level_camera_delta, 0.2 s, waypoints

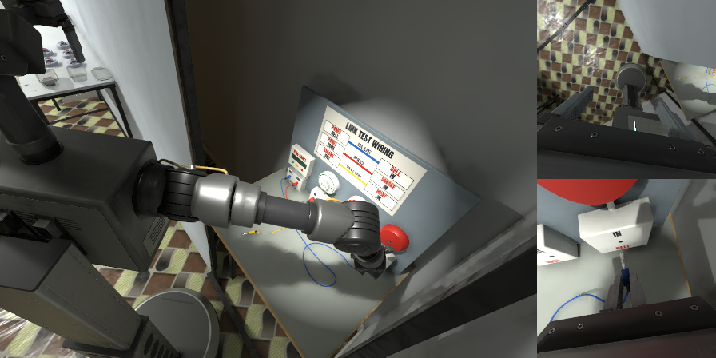R 467 914 438, 38 87 32, 63 1 -77, 13. L -525 303 692, 0 100 0, 99 0 -13, 110. Base. Camera 1842, 6 72 69, 100 -9 0

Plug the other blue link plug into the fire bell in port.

R508504507500504499487 L500500500 B500500500
